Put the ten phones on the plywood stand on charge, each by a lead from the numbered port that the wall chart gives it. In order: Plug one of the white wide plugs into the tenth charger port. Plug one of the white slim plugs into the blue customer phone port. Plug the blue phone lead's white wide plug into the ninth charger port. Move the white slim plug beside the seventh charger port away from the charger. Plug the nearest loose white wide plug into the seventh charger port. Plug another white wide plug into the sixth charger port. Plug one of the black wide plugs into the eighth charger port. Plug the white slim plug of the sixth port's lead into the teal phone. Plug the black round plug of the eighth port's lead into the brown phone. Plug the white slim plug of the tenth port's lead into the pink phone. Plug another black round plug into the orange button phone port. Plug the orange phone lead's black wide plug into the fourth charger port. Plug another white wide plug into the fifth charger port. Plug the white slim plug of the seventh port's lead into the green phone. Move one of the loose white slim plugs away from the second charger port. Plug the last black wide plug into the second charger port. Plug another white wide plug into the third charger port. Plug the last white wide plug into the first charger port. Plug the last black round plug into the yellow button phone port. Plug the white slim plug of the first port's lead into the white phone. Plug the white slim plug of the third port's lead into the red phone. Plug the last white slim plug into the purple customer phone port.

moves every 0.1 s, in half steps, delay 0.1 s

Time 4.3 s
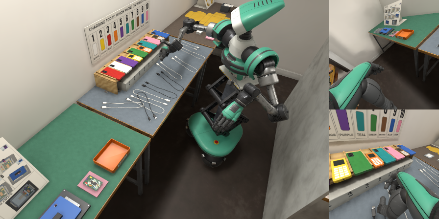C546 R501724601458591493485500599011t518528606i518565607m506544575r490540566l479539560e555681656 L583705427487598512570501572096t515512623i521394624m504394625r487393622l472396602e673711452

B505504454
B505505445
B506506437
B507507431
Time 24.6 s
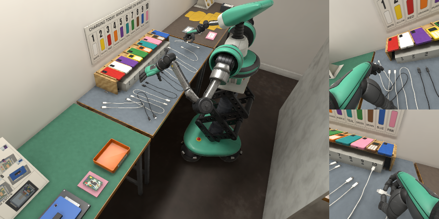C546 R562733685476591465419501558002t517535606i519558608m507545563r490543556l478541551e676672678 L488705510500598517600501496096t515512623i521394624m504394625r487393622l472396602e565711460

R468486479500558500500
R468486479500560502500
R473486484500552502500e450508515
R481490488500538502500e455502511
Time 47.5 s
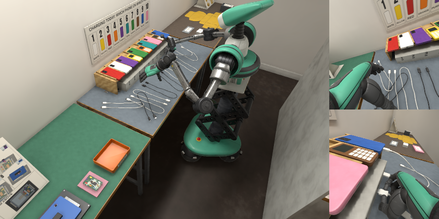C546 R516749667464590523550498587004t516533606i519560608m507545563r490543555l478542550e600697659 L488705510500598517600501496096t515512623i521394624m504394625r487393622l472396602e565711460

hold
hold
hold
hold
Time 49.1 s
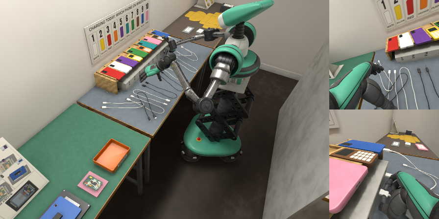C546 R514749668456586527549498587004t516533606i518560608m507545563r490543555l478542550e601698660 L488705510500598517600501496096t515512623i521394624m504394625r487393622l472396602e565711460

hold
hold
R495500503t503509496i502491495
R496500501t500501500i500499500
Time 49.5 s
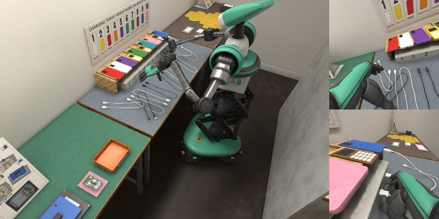C546 R514749668456586527549498587004t516533606i518560608m507545563r490543555l478542550e601698660 L488705510500598517600501496096t515512623i521394624m504394625r487393622l472396602e565711460

R500500500t500499500i500501500
R502500500t500498501i499502500
Rt500497501i500502500
R502498500t500496502i500502500
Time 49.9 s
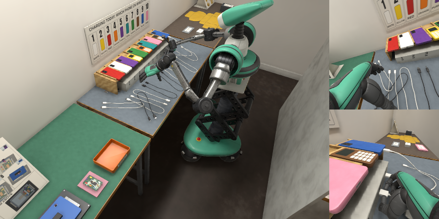C546 R514749668456586527549498587006t516532607i518562608m507545563r490543555l478542550e602698660 L488706510500598517600500496096t515512623i521394624m504394625r487393622l472396602e565711460

R505492497t500496500i500503500
R509482496t501498499i500503500m500499505r500498504l501498502
R518468500500502498500i499502500m500498507r500499504l501498505
R532456506500504498500m500498507r500498507
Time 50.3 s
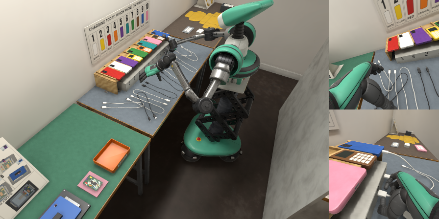C546 R515747668456586527549498587011t516528607i518565608m507544564r490542556l478541551e602698661 L488706510500598517600500496096t515512623i521394624m504394625r487393622l472396602e565711460

R553442514500510498500t501500500m500500506r500499504l500499506e530476536
R570432524497514497500m500501504r500500502e539472542
R578430532497516497500m500501503r500500502l500500503e548466546
R582434539497516497500r500500502l501500502e554438551
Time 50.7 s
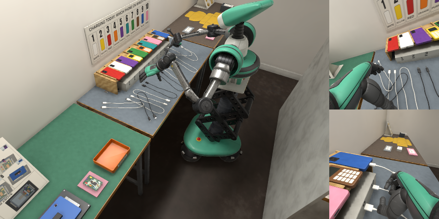C546 R526735671459586529554498584011t517528607i517565608m507543573r490541562l478539558e609693668 L488706510500598517600500496096t515512623i521394624m504394625r487393622l472396602e565711460

R589454552497514495500r500500502e566436550
R595474565495514495500r500500502e583456545
R599490574495514497500e596476538
R602496580497512497500
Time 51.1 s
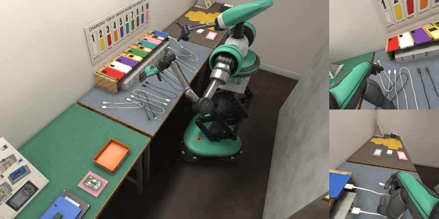C546 R547725683464588531563499577012t517528607i517565608m507543574r490541565l479539560e623682679 L488706510500598517600500496096t515512623i521394624m504394625r487393622l472396602e565711460

R601498582497512497500
R601498582497512497500
R599496583497512497500
R593498582497512497500
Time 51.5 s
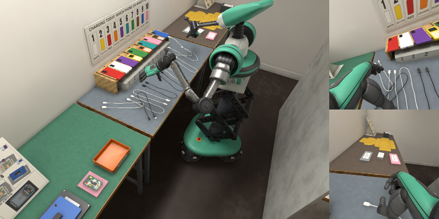C546 R569724701468589532570500572012t517528607i517565608m507543574r490541565l479539560e646679683 L488706510500598517600500496096t515512623i521394624m504394625r487393622l472396602e565711460

R569498588497510497500
R543498588498510499500
R516500574500508498500
R499500554
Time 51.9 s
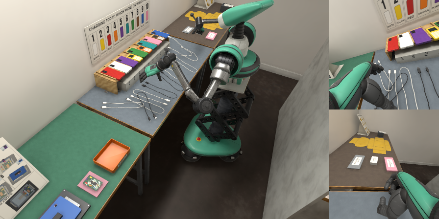C546 R582724717471590532574500567012t517528607i517565608m507543574r490541565l479539560e661676683 L488705510500598517600501496096t515512623i521394624m504394625r487393622l472396602e565711460

R493498529500502500500
hold
hold
hold
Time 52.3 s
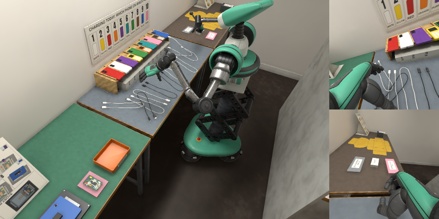C546 R582724725472591532576500565012t517528607i517565608m507543574r490541565l479539560e660676683 L488706510500598517600500496096t515512623i521394624m504394625r487393622l472396602e565711460

hold
B500504500
B500510500
B500517500
B500524500
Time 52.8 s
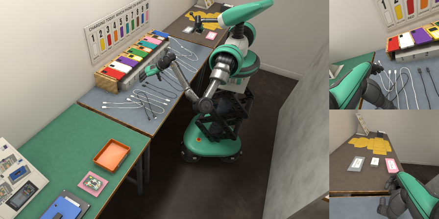C546 R582725724472591532576501565012t517528607i517565608m507543574r490541565l479539560e659676681 L487705510500599517600501496096t515512623i521394624m504394625r487393622l472396602e564711458

B500531501
B500537501
R500498498 B499542501
B499547501
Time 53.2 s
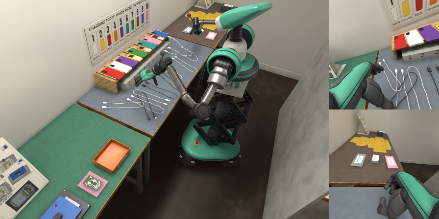C546 R575724712472591532576500565012t517528607i517565608m507543574r490541565l479539560e653676670 L481705497500599517600501496096t515512623i521394624m504394625r487393622l472396602e559711447

B499552502
B500557502
B500559501
B500561501
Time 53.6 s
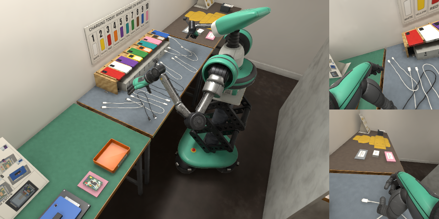C546 R566724694472591532575500566012t517528607i517565608m507543574r490541565l479539560e642676650 L473705479500599517600501497096t515512623i521394624m504394625r487393622l472396602e549711427

B499563502
B499564502
B499563502
B499561502
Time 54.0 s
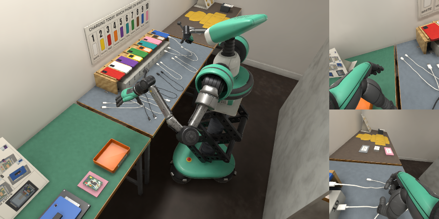C546 R551724667472591532575500566012t517528607i517565608m507543574r490541565l479539560e630676626 L460705452500599517600501497096t515512623i521394624m504394625r487393622l472396602e538711402

B500559501
B500557501
B499554502
B499549502
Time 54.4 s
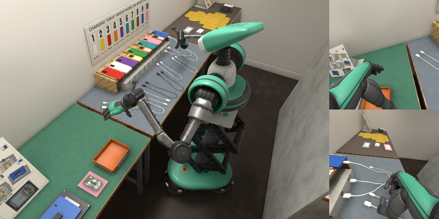C546 R541724646472591532575500566012t517528607i517565608m507543574r490541565l479539560e618676603 L450706430500598517600501497096t515512623i521394624m504394625r487393622l472396602e526711379

B500544501
B500539501
B500532501
B500525501
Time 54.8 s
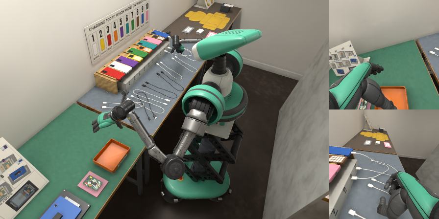C546 R531724627472590532575500567012t517528607i517565608m507543574r490541565l479539560e609676585 L441706411500598518600500498096t515512623i521394624m504394625r487393622l472396602e518711361

B500519500
B500512500
B500505500
hold
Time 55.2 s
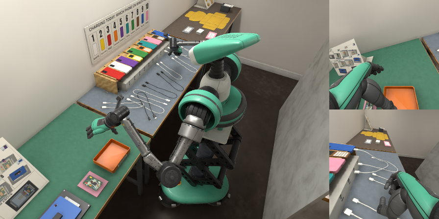C546 R526724617472591532574500567012t517528607i517565608m507543574r490541565l479539560e605676578 L436706401500598518600500498096t515512623i521394624m504394625r487393622l472396602e515711353

hold
hold
hold
hold
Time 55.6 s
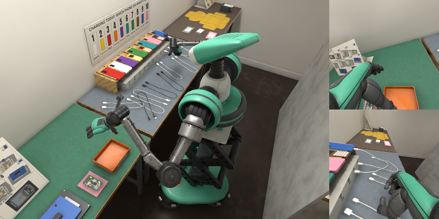C546 R526724618471591531574500567012t517528607i517565608m507543574r490541565l479539560e604676578 L436705402500599517600501498096t515512623i521394624m504394625r487393622l472396602e515711353

hold
hold
R493506506
R483516513
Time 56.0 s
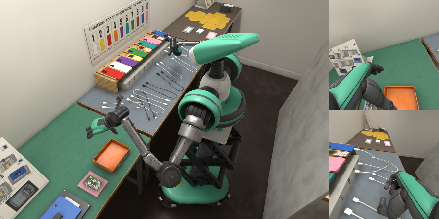C546 R526724618471591531574500567012t517528607i517565608m507543574r490541565l479539560e604676578 L436705401500598517600501498096t515512623i521394624m504394625r487393622l472396602e515711353

R464536521
R446556532
R434572539
R430580542
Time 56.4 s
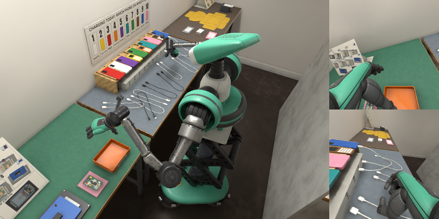C546 R520730621472591531574500567012t517528607i517565608m507543574r490541565l479539560e596680578 L436705401500598517600501498096t515512623i521394624m504394625r487393622l472396602e515711353

R437574536
R447560528502502500500
R466538519
R480522511
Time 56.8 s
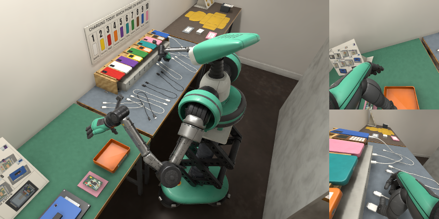C546 R505747630472591531575500566012t517528607i517565608m507543574r490541565l479539560e579687575 L436706402500599517600501498096t515512623i521394624m504394625r487393622l472396602e515711353

hold
R498502500
hold
hold
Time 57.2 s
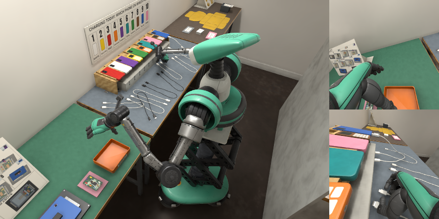C546 R503750632472591532575500566012t517528607i517565608m507543574r490541565l479539560e576689574 L436705401500598517600501498096t515512623i521394624m504394625r487393622l472396602e515711353

hold
hold
R500498500
R498498500
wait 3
R507504502497500503500t500502500i500499500e507492504
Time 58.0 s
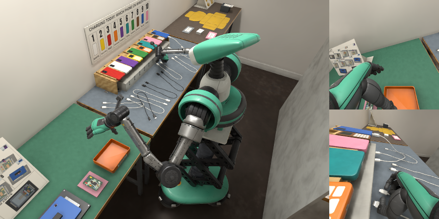C546 R502750632472591532575500566012t517528607i517565608m507543574r490541565l479539560e575689573 L436706401500598517600500498096t515512623i521394624m504394625r487393622l472396602e515711353

R512508505494500508500
R518514508492500510500
R521520509490502511500
R514522507
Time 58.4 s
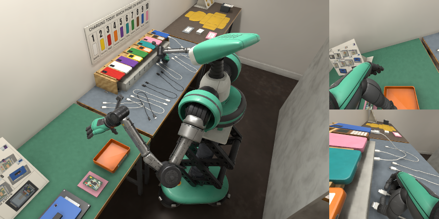C546 R504752633469590529575504566010t517529607i517565608m507543574r490541565l479539560e578688575 L436706401500598517600500498096t515512623i521394624m504394625r487393622l472396602e515711353

R507520504497500503500
R502518501
R505514503
R507508504502500500500
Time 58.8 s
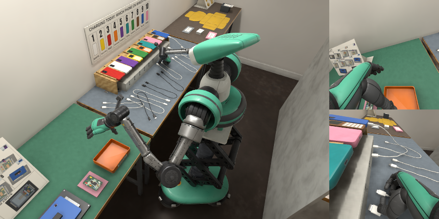C546 R506757634465590526575510565009t517530607i517565608m507543574r490541565l479539560e580690575 L436706401500598517600500498096t515512623i521394624m504394625r487393622l472396602e515711353

R511504510505500495500
R513504511508500490500i500501500
R511506510510500489500
R505506505506500492500
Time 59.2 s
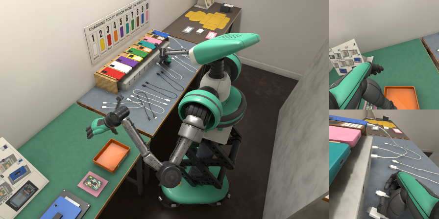C546 R509757635468591529575506565009t518529607i518564608m507543574r490541565l479539560e580690574 L436705401500598517600501498096t515512623i521394624m504394625r487393622l472396602e515711353

R502506501505500495500t499499500
hold
hold
Rt499498500
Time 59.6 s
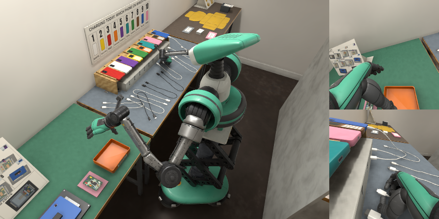C546 R510758636472590532575501566008t518530606i518564607m507543574r490541565l479539560e579690574 L436706401500598517600501498096t515512623i521394624m504394625r487393622l472396602e515711353

hold
R500502500500502500500t499501501i500498501
R500500498500510500500t500504501i500496501
R500498498500516500500
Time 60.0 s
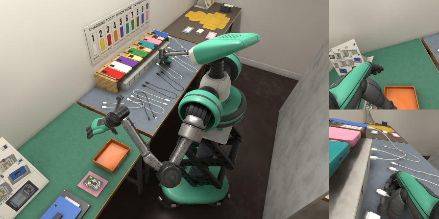C546 R510758636472590532576500564008t517530606i518564608m507543574r490541565l479539560e579691574 L436706401500598517600501498096t515512623i521394624m504394625r487393622l472396602e515711353

R498498499500512500500t500504500i500495500
R498500500500506500500i501495500
R500502500t500502500i501495500
R500504500t500503497i501495497m500500499r500500499l500500499
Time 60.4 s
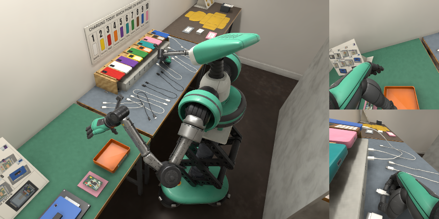C546 R509758636475590534581500559002t517534607i518559609m507543574r490541565l479539560e576691573 L436706401500598517600500498096t515512623i521394624m504394625r487393622l472396602e515711353

R500508500t501510493i502489492m500500497r500500497l500500497
R500510498t502516490i503485489l501500497
R501500498i503486491m500500497r500500497
R503490495t502517491i503484491m500500497r500500497l501501497
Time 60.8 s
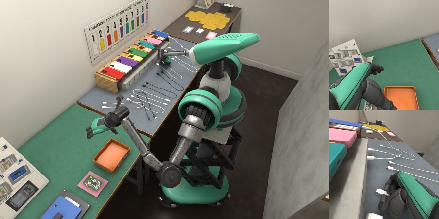C546 R510758636475590535581500559002t518534606i519558607m507544571r490540563l479539557e576691573 L436705401500598517600501498096t515512623i521394624m504394625r487393622l472396602e515711353

R510480491500498500500m500500497
R518472481500492500500t501513494i502487493m500500497r500500497l500500498
R532472463500486500500t501508496i501491495m500500497r500501497l500500498
R544474446500480500500m500500497l500500498
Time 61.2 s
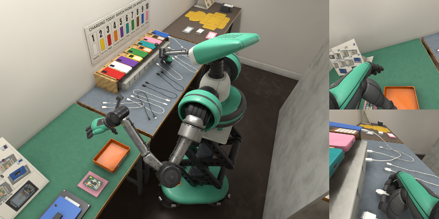C546 R512754633474590533579500562001t518534606i519558608m507544567r490540559l479540554e581690575 L436706401500598517600500498096t515512623i521394624m504394625r487393622l472396602e515711353

R555482431498476500500t501510495i501490494m500500497r500501498l500501498e592468512
R565492422498474500500t501512494i502488493m500500497e594464505
R568498417500472500500t501514493i503487492m500501498r499501499l500501499
R569504415500472498500t501515491i503485490r499501499l500501499
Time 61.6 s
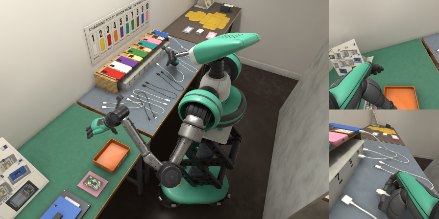C546 R524750618468590529566500575001t518534606i519558608m507544564r490542557l479541552e600683577 L436705401500598517600500498096t515512623i521394624m504394625r487393622l472396602e515711353

R569506415498474499500t502517490i503484489
R568508417498474500500r500501499l500501499
R560512427498478500500
R549518440498484499500
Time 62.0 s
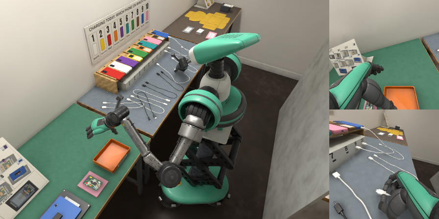C546 R538752599463590522551500586002t518534606i519558608m507545563r490543556l478542551e618676574 L436706401500598517600500498096t515512623i521394624m504394625r487393622l472396602e515711353

R531522459498490499500
R518524475t502512494i502487492m500501499
R509520487500498500500t501508496i501491495r500501499
R503510495t501507497i502492496
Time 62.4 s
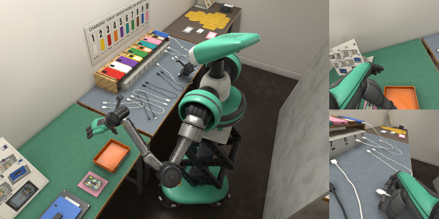C546 R545756591462591519545500589002t518534606i518558608m507545562r490543556l478542551e624673572 L436706401500598517600500498096t515512623i521394624m504394625r487393622l472396602e515711353

R502504500
Ri501492495
hold
hold
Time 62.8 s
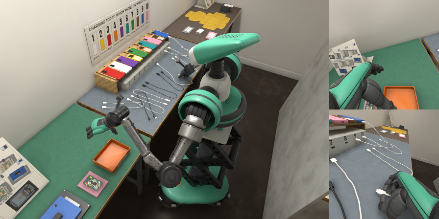C546 R545757591462591519545500589002t518534606i519558608m507546562r490544555l478542551e624673572 L436705401500598517600501498096t515512623i521394624m504394625r487393622l472396602e515711353

hold
hold
Rt500504498i501496498
Rt500501500i500499500
Rt500499500i500501500
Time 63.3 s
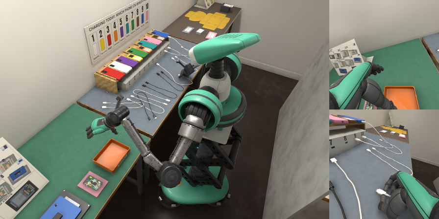C546 R545757591462591519545500589003t518534606i518558608m507546562r490544555l478542551e624673572 L436705401500598517600501498096t515512623i521394624m504394625r487393622l472396602e515711353

Rt500498500i500502500
Rt500497501i500502500
Rt500496501i499503499
Rt500496499i499506499m500499504r500498504l500498503
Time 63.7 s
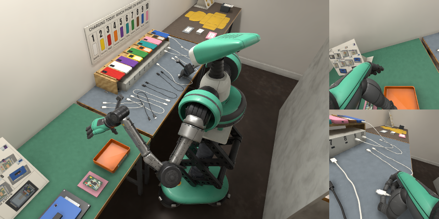C546 R545757591462591519545500589006t518532607i518560609m507546562r490544555l478542551e624673572 L436706401500598517600501498096t515512623i521394624m504394625r487393622l472396602e515711353

Rm500499506r500499503l500499503
Rt500499499m500499506r500498506l501498506
Rm500500506r500499503l501499503
Rm500500505r500497504
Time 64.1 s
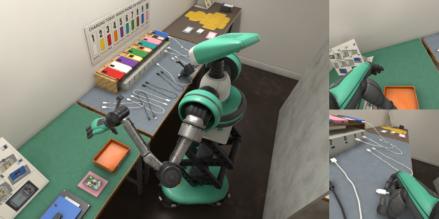C546 R545757591462591519545500589012t518528606i517565608m507544568r490542559l478540554e624673572 L436706401500598517600501498096t515512623i521394624m504394625r487393622l472396602e515711353

Rm500499505r500498503l500500502
R500498500t499500500r500499503
R502494500
R504488499r500500502l501500502
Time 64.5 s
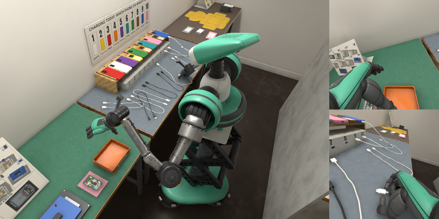C546 R545757591462591519545500589012t518528606i517566608m507543573r490539563l478540557e624673572 L436706401500598517600501498096t515512623i521394624m504394625r487393622l472396602e515711353

R504482499r500501502
R490476509500502500500
R469476524500506500500
R443480543500510500500
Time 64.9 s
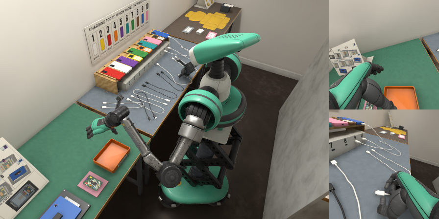C546 R545753592462591519545500589011t517528606i517566608m507543574r490540566l479540559e625672572 L436705401500598517600501498096t515512623i521394624m504394625r487393622l472396602e515711353

R418484560500516500500
R404484569500522500500
R399486573500524500500e393540518
R399486573500526500500
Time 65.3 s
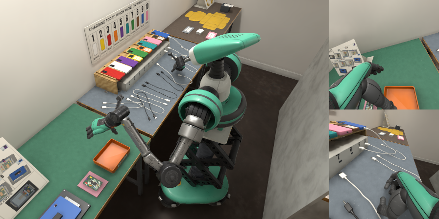C546 R529750604465591523555500583011t517528606i517566608m507543574r490540566l479540559e611680576 L436705401500599517600501498096t515512623i521394624m504394625r487393622l472396602e515711353

R400486572502526500500
R411496563502522500500
R427504553502516501500
R448510540502510501500
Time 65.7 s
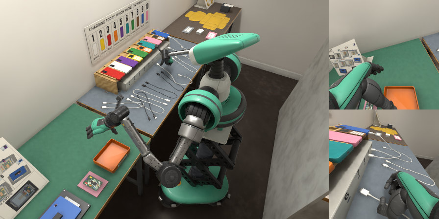C546 R508748619470591528569500572011t517528606i517566608m507543574r490540566l479540559e587687576 L436705401500599517600501498096t515512623i521394624m504394625r487393622l472396602e515711353

R469510524502506501500
R484508512
hold
hold
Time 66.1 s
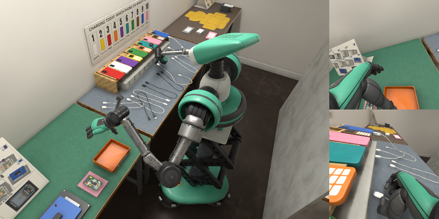C546 R500750625471591530573501568011t517528606i517566608m507543574r490540566l479540559e576689574 L436706401500599517600501498096t515512623i521394624m504394625r487393622l472396602e515711353

hold
R499506502
R497514505
R497522505500502500500
